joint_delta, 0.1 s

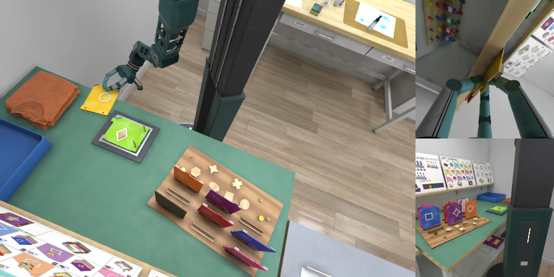R joints 68 11 51 44 -79 -119, 380 -160 7, 81 57 -9, 8 5 100, 4, tips 0 -12 153, 8 5 153, -8 5 153. Torso joints 807. Base. Camera 215 558 863, -25 -39 -89, -95 26 15

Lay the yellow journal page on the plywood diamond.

R500500501500500500496t500507497i492495496m506496496 B500500500
